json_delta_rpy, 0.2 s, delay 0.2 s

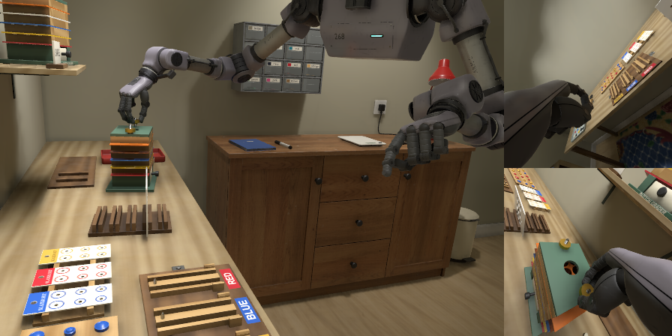R 498 -532 199, 0 0 -100, 99 10 0, 20, tips 15 29 124, 22 63 124, 5 66 125, -12 42 56, -28 39 52. L 471 388 220, 43 30 -85, -90 25 -36, 0, tips 32 -78 94, 26 -110 121, 5 -40 64, -11 -38 59, -27 -36 54. Base. Camera 1122 654 396, -68 -69 -26, -72 69 5

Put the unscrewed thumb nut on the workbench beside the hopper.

{"right": {"position": {"x": -0.4, "y": -0.1, "z": 16.0}, "rotation": {"roll": -0.2, "pitch": 0.2, "yaw": 0.0}, "grip": 0.06}}
